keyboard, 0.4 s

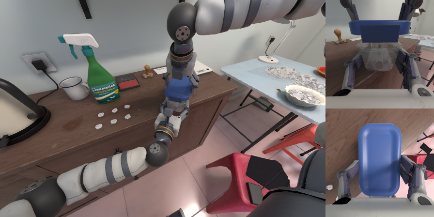R 71 255 378, 12 93 35, 95 0 -32, 97. L 58 321 342, 33 3 94, 94 0 -33, 78. Camera 348, 0 72 70, 100 0 0

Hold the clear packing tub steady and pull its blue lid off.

R> r8 x9 L> r3 x9
